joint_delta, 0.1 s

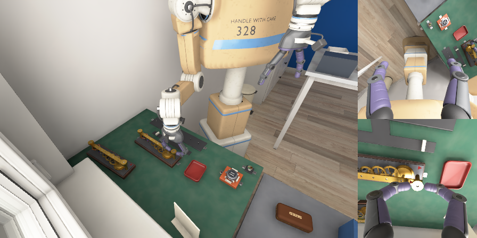R joints -2 -11 43 111 -28 -104 -57, 241 -404 889, -1 0 -100, 76 65 0, 26, tips 0 -21 130, 0 21 130. L joints 118 -15 -94 90 -79 27 -73, 283 -29 1191, 0 0 -100, 0 -100 0, 126, tips 0 75 146, 0 -74 147. Torso joints 672. Base. Camera 679 -502 1448, -74 21 -64, 29 96 -2

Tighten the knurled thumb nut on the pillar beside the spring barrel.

R520487538496425494271500i500500500 B500500500
